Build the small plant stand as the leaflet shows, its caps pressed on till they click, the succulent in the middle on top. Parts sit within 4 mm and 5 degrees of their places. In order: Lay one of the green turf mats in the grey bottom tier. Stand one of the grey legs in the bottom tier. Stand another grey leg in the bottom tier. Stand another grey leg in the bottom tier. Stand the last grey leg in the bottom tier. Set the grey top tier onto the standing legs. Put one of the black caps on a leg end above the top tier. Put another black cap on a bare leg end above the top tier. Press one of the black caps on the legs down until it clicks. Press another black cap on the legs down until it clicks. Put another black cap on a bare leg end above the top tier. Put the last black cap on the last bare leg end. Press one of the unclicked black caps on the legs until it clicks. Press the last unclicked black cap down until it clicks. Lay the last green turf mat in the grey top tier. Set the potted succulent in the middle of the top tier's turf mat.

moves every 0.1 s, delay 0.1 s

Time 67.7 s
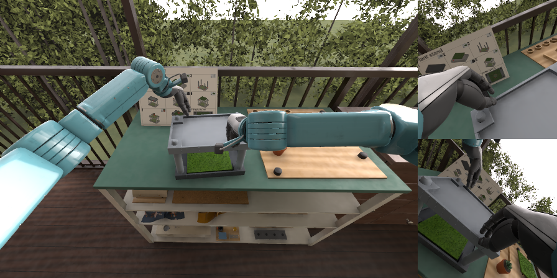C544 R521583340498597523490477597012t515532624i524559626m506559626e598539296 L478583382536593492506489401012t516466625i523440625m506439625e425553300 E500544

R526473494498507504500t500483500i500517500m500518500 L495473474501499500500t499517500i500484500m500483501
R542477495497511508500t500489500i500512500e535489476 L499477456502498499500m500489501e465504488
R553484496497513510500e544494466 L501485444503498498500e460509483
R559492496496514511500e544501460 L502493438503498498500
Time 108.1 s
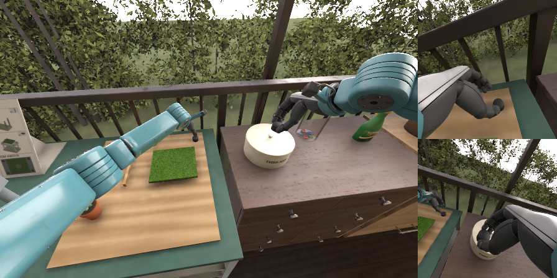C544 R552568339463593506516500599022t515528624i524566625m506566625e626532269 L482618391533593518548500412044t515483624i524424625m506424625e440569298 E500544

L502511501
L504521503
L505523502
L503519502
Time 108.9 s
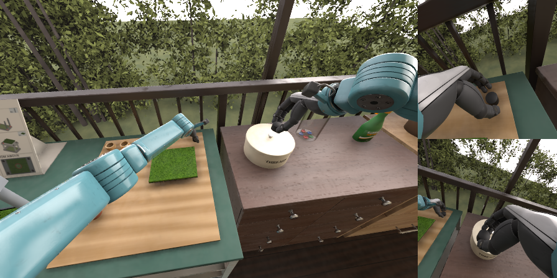C544 R552568339463593506516500599022t515528624i524566625m506566625e626532269 L484630391533593518548500412044t515483624i524424625m506424625e448570297 E500544

hold
L500501500
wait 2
Lt500497500i500503500m500502500
Lt500491500i500509500m500508500
Lt500488500i500512500m500512500
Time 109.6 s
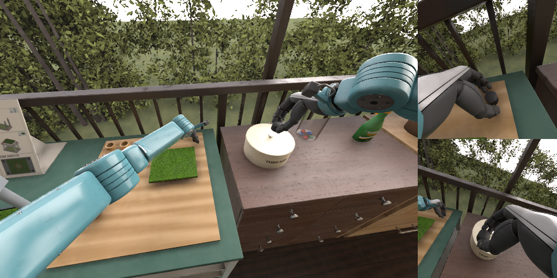C544 R552568339463593506516500599022t515528624i524566625m506566625e626532269 L484630392533593518548500412041t515481624i524426625m506424625e449570297 E500544

Rt500512497 Lt500489500i500508500m500512500
Lt500496500i500506500m500505500
Lt501500500i500502500m500501500
Lt501494498i499505498m500503498
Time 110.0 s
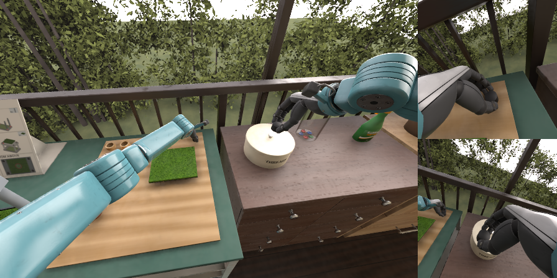C544 R552568339463593506516500599022t515528624i524566625m506566625e626532269 L484630392533593518548500412025t515474625i524434626m507433626e449570297 E500544

Lt501488497i499506498m499505498
Lt501484496i499508498m499507498
Li499508498
Lt502486496i499509498m500507498
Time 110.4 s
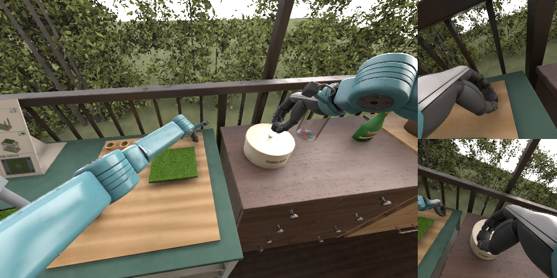C544 R552568339463593506516500599022t514528624i524566625m506566625e626532269 L484630392533593518548500412023t514472624i524434626m506434625e449570297 E500544

hold
hold
R499488500 L500487499
R498478502 L499473498500501500500e476496503
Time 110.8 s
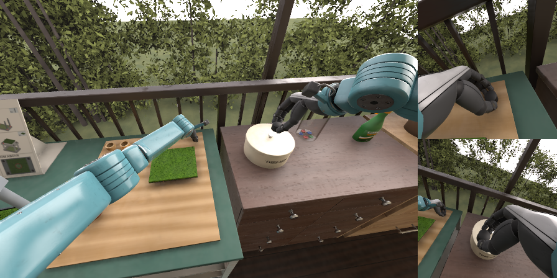C544 R552568339463593506516500599022t514528624i524566625m506566625e626531270 L484630391533593518548500412022t514472624i525435626m506434625e447570297 E500544

R492483507 L494461492501505500500e460495503
R485496513500500499500 L490459484500510500500t502488497m500506498
R480506517499499498500 L487456479500513500500t502486496i498509497
R479511519 L486454477499514499500
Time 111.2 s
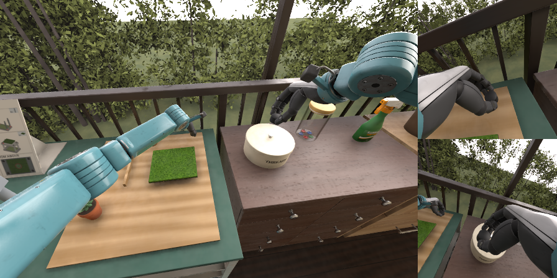C544 R548563343464593506516500599022t514528624i524566625m506566625e621529276 L481614387534593515540501408023t515472624i525435626m507434625e429568296 E500544

R479512519500499499500 L485452476499515499500
R479511519 L485451475500515500500
R478511519500500499500 L485452476500515500500e465481494
R478511519500500499500 L486453476499515500500
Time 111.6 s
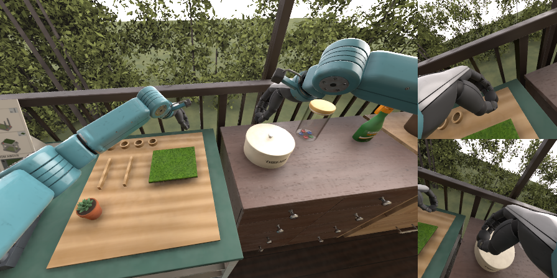C544 R539568351465594505515500599022t514528624i524566625m506566625e612530285 L475594376536593508520501402023t514472624i524435625m507434625e412563294 E500544

R480510518500499499500 L487455478499514500500
R483509516500499499500 L489460480500512500500
R487507512e483498512 L491468485500510499500
R490505509500500499500 L493478490499507499500
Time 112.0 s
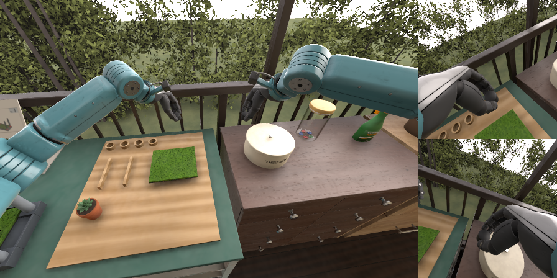C544 R531572358467594504514501599022t514528624i524566625m506566625e604531292 L470577367537593501502501400023t514472624i524435625m507434625e404556291 E500544

R495502505 L496488495499504500500t503488497i499507498m500505498
Lt502490498m500504499
L500499500500500500500
hold
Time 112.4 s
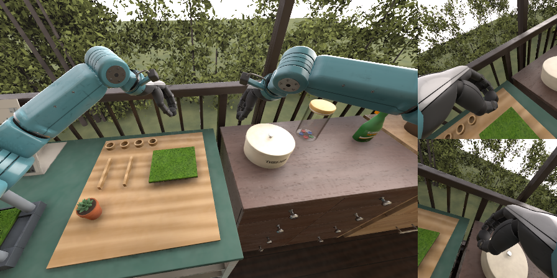C544 R529573360467594504514501599022t514528624i524566625m506566625e602531293 L468572365537593499497500400023t515473624i524435625m507434625e403555291 E500544

Li499506499
B499501501
R500500500 B497506502
B494513504
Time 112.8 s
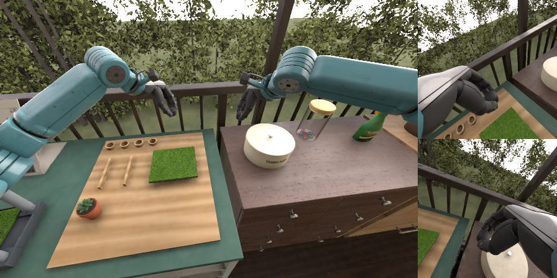C544 R529573360467594504514501599022t514528624i524566625m506566625e602531292 L468572365537593499497500400023t515473624i524435626m507434625e402555290 E500544

B490519506
Rt501512497m501493497 B486525508
B483532510
L500500499 B481537513
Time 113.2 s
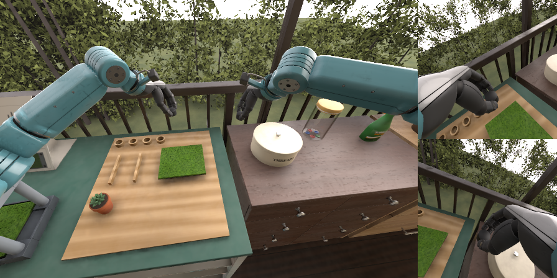C544 R529573360467594504514501599022t514528624i524566625m507565625e600531292 L468572365537593499497500400023t515473624i524435626m507434625e400555289 E500544

B478542515
B475547516
B472551517
B471554518
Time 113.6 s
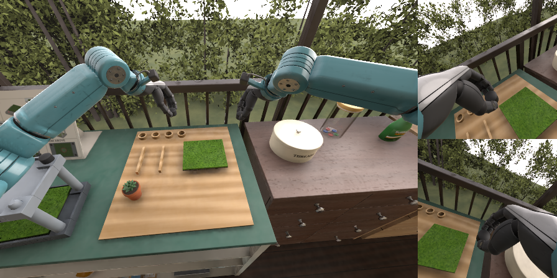C544 R529573360467594504514501599022t515528624i524566625m507565625e599531291 L469573365537593499497500400023t515473624i524435626m507434625e399555288 E500544

B469557519
B468560520
B467561521
B466562521
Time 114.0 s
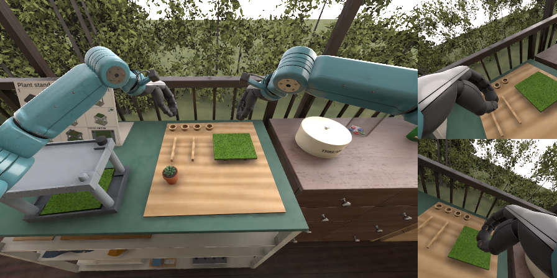C544 R529573360467594504514501599022t515528624i524566625m507565625e598531291 L469573365538593499497500400023t515473624i524435626m507434625e398555288 E500544

B466563521
B466563521
B467561521
Rt502513497i499495499 B468559520
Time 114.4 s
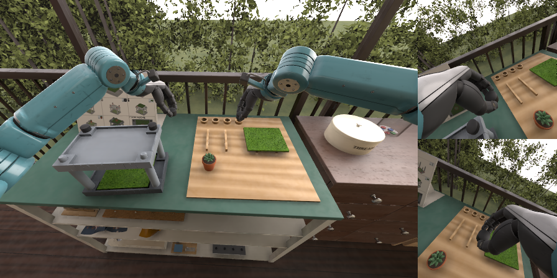C544 R529573360468594504514501599022t515528624i524566625m507565625e599531292 L469573365538593499497500400023t515473624i524435626m507434625e399555288 E500544

B469557519
B471555518
B473551517
B475547516
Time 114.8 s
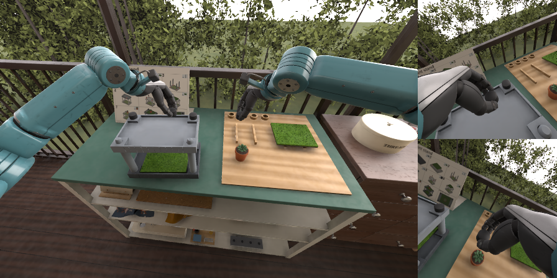C543 R529573360468595504514501599023t516528624i523566625m507565625e600531292 L469573365538593499497500400023t515473624i524435626m507434625e400555289 E500544

B477542514
B480537512
B483531511
B487525509
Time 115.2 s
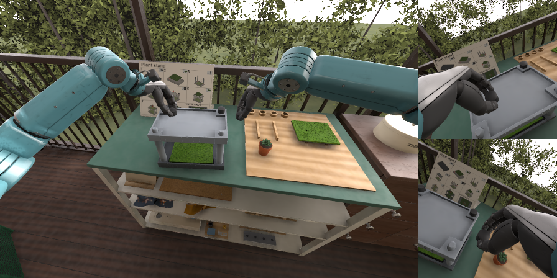C543 R529573360468595504514501599023t516528624i523566625m507565625e601531292 L469573365538593499497500400023t515473624i524435626m507434625e401555290 E500544

B490519507
B493513504
Li498507498 B497507502
hold
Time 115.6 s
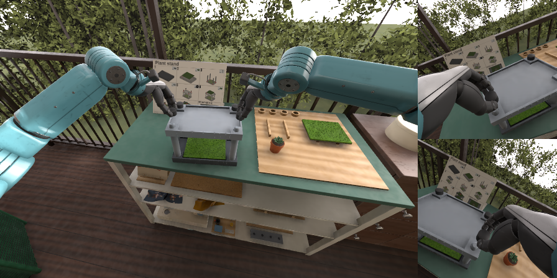C543 R529573360468595504514501599023t516528624i523566625m507565625e603531293 L469573365538593499497500400023t515473624i524435626m507434625e403555291 E500544

hold
hold
hold
hold
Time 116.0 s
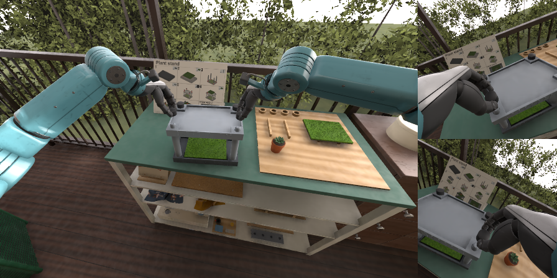C544 R529573360467594504514501599023t516528624i523566625m507565625e602531293 L469573365538593499497500400023t515473624i523435626m507434625e403555291 E500544

hold
hold
hold
R499509499 L499508498500500501500
R498517498 L498516497500500503500
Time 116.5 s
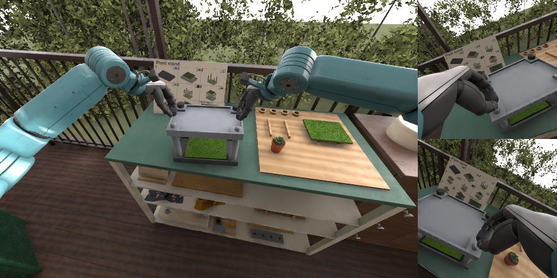C544 R529573360467594504514501599023t516528624i523566625m507565625e603531293 L469573365537593499497500400023t515473624i523435626m507434625e402555291 E500544

R498517498 L498517497
R498512498 L499512497501500502500
R499508498 L499507498
R499505499 L500504499
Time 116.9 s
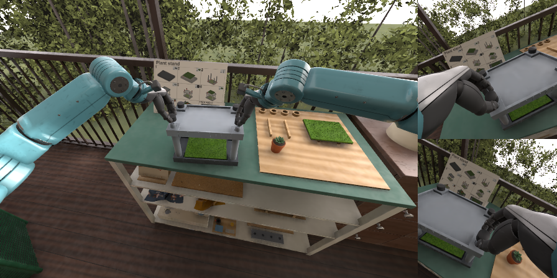C544 R528579359467594504514501599023t516528624i523566625m507565625e603534293 L468579363534594500497501400023t515473624i523435626m507434625e401558289 E500544

hold
hold
hold
R500504500500499500500 L500504500499499501500
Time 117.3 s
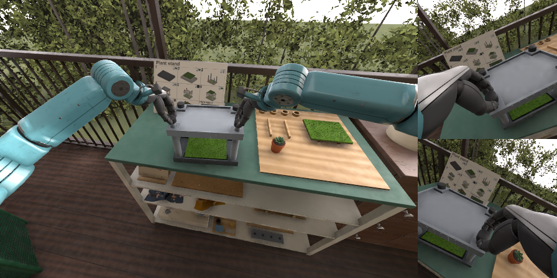C544 R528580359467594504514501599023t516528624i523566625m507565625e603534293 L468580363534594500497501400023t515473624i523435626m507434625e401558289 E500544

R500508500 L500508500
R501509500 L501510500
R500508500 L501509500
R500508500501500500500 L500508500
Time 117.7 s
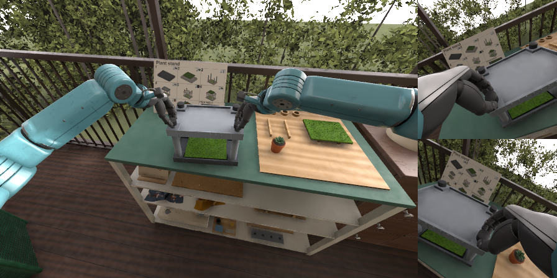C544 R528584359467594503513501599023t516528624i523566625m507565625e603536293 L468583363533594499498500400023t515473624i523435626m507434625e402559289 E500544

R500508500t500513497m499494498 L500508500
R500505500
hold
hold
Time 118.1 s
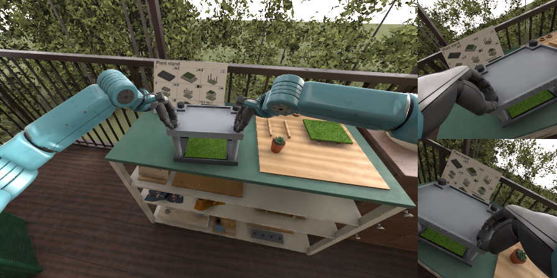C544 R528585359467594504513500599022t515528624i523566625m507565625e603537293 L468585363533594499498500400023t515473624i523435626m507434625e402560289 E500544

Rt500506498i500497499m500497499 Lt500495499i500503499m500502499
R500500500t500499500i500499500m501500500 L500499500t500501500i500501500m500501500
Ri500501500m500501500 Li500499500m500499500
R500499500t500499500i500502500m500502500 Lt500501500i500498500m500498500
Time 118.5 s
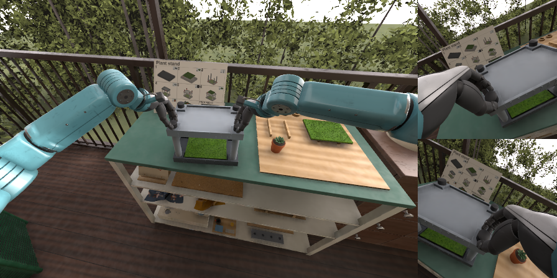C544 R528585359467594504513500599025t515526624i524567625m507566625e603537293 L468585363533594499498500400026t515475625i524434626m507434626e402560289 E500544

Rt500499500i500503500m500502500 L500498500t500501500i500497500m500497500
R500497500500500499500t500498500i500503500m500503500 L500497500500500501500t500503500i500497500m500497500
R500493500499500496500t500492500i500508500m500508500 L500493500500500505500t500508500i500492500m500492500
R499488500499500492500t500486500i500513500m500513500 L501491499500500509500t500513500i500487500m500488500
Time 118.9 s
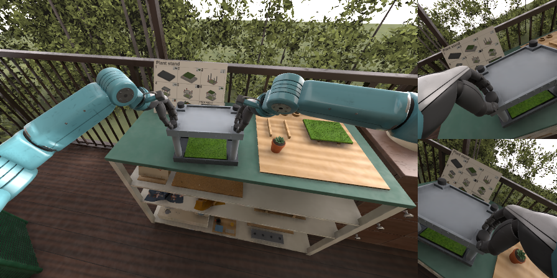C544 R528584359470595504513500599033t515523624i524572625m507571625e602536293 L468583363531595499498500400034t515478625i524429626m507429626e402559289 E500544

R497488496498500489500i500510500m500511500e486481507 L502490496500500511500i500488500m500488500
R496490492498500487500e485482507 L502492492500500512500
R494495486498500487500i500502500e484485507 L502494487501500513500
R494499483499500487500m499501500 L502498483501500514500
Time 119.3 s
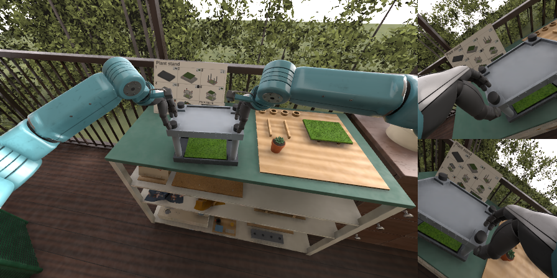C544 R527580355486599501513500599055t515512624i524582625m507581625e596530296 L468580360514599500498500400056t515488625i524418626m507417626e405555293 E500544

R495500484499500488500 L502500484500500512500
R496500488499500490500 L502500487499500509500
R498506493 L501500493499500505500
R499513498
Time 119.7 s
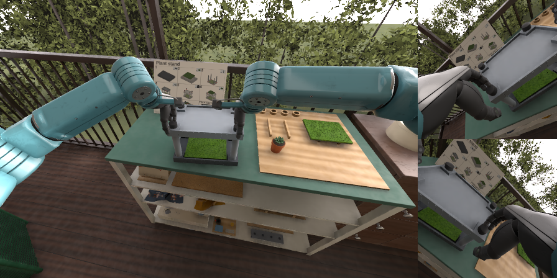C544 R526581350500600501513499599055t515511624i524582625m506582625e591527298 L468580355500600500498500400056t515488625i524417626m507417626e407553294 E500544

R500516500
R500520499 L501501500
R501521499m501502501
R502518499m501502502 L500504502
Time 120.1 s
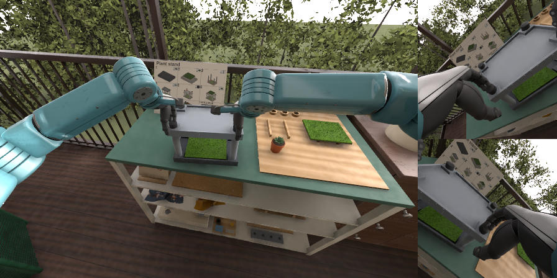C543 R526583352499600505513495599055t515511624i524581625m506581624e591529299 L468581355500600500498500400056t515488625i524417626m507417626e407553295 E500544

R502506499 L500508503
R501495499m501503503 L500512502
R500493500i500501501 L500516501i500500499
R499495500 L499521499
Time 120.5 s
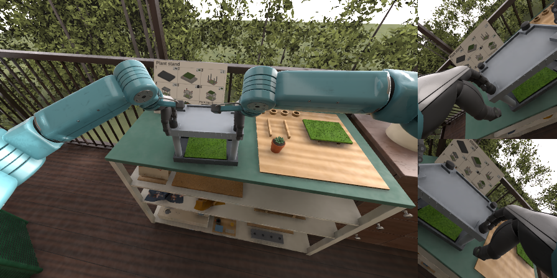C543 R526581350500600501513499599057t515511624i524583625m507584626e591528298 L468582356501600502498502400055t515489624i524418625m507418625e406554294 E500544

Rm500499499 L499522498m499499501
Ri500499500 L499519499496500501500
L499507499
L498495499i501498501m500498502
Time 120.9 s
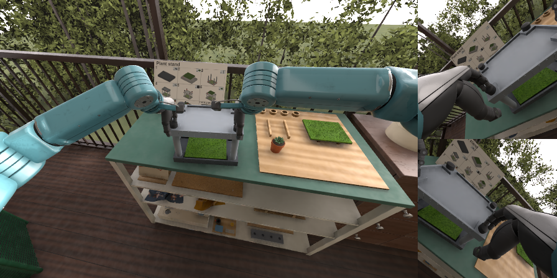C543 R526581350500600500513500599056t515511624i524583626m507583625e591528299 L468582355501600504498504400055t515489624i523418625m506419624e406555294 E500544

L499493500m500498502
hold
Li500501500
Lm500501499
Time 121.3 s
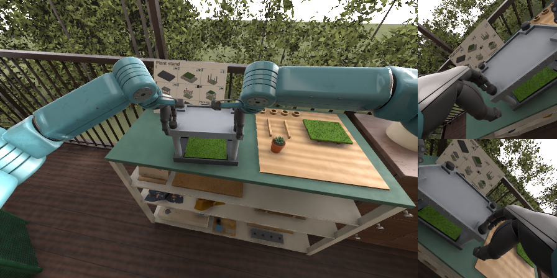C544 R526580350500600500513500599056t515511624i524582626m507583625e591527298 L468580355500600500498500400057t515489624i524417625m506417626e407553294 E500544

R500500501
R501500506t500505500i500495500m500494500 L500500506t501494500i500505500m500506500e501496502
R502501516i500490500m500490500e495499502 L500501516t501490500i500510500m500510500e506495505
R503503521t500505500i500495500m500495500 L501503522t501487499i499507500m500506499
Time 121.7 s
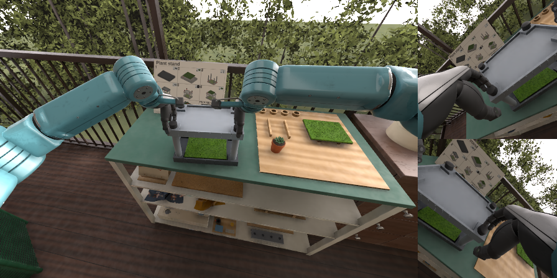C543 R526580353500600500513500599048t515514624i524577626m507577626e591527299 L468580358500600500498500400046t515484625i524422625m506423626e408552295 E500544

R503505520t500504500i500495500m500495500 L501506520t500500499i500501500m500501500
R502510513t500504500 L500509513t500499500i500502500m500502500
R501513506t500504500 L500513505t501484496i499510498m500510498
R500512501t500502500i500498500m500498500 L500512501t500500501i500502500m500502500
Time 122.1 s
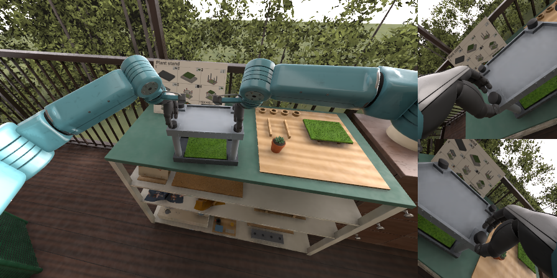C544 R527584359500600500513500599038t516519624i524573626m507573625e589529299 L468584363500600499498499400033t516476624i524429625m506429625e411553296 E500544

R500506500t500510498i499494498m499494498 L500507500t500493499i500504499m500504499
Rt500502500i500499500m500499500 Lt499508502i501497501m500497501
Ri500502500m500502500 Lt499505501
Lt500505501
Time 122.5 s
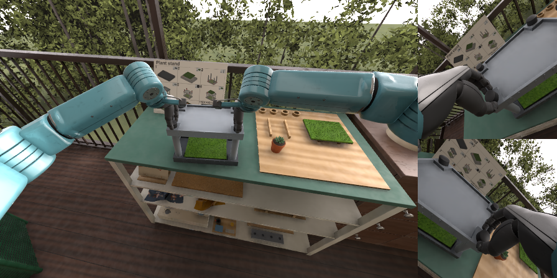C544 R527585359500600500513500599032t515523624i524571625m507571625e589530299 L468585363500600500498500400034t515477624i524429625m506429625e411554296 E500544

Rt500501500i500497500m500497500 Lt500496500i500502500m500502500
Rt500504500i500495500 Lt500493500i500505500m500504500
Ri500495500m500495500 Li500505500m500504500
Rt500504500i500496500m500496500 Li500504500m500504500
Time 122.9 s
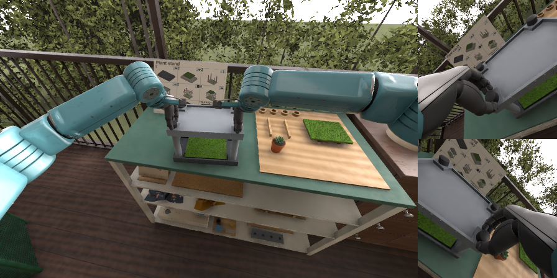C544 R527585359500600500513500599027t516525624i524567625m507568625e589530299 L468585363500600500498500400026t515473625i524432625m506432625e411554295 E500544

Rt500501500i500499500m500499500 Lt500496499i499502500m500501500
Rt500503499i500499499
Rt500504499i500498499m500498499 Lt500495499i499502500m500501500
R500499500 Li500503499
R500497500
